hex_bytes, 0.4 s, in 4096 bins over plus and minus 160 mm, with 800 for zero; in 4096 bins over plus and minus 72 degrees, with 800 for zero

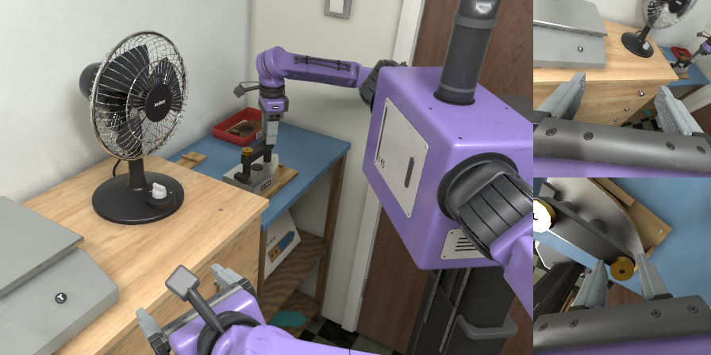R 41 637 1267, 0 100 0, -23 0 97, 42. L -76 455 450, -46 36 81, 80 -22 56, 94. Base. Camera 775, 3 52 85, 100 -5 0

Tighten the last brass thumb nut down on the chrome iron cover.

800800800801800821FFF800800800800800800000800800800
